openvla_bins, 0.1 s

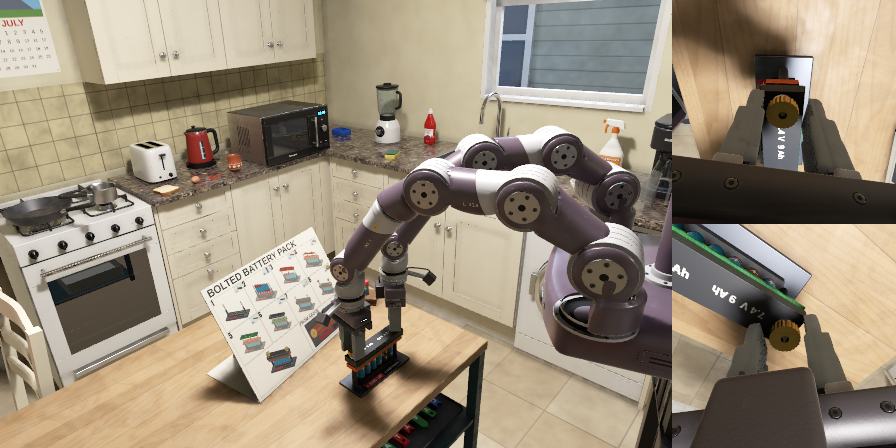R 149 248 1213, 6 91 40, 3 -40 91, 35. L 40 295 1118, 6 92 40, -58 -29 76, 35. Base. Camera 831, -5 -92 -40

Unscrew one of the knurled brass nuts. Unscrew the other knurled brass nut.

127 128 128 130 166 146 95 129 128 128 130 168 145 94 128 128 128
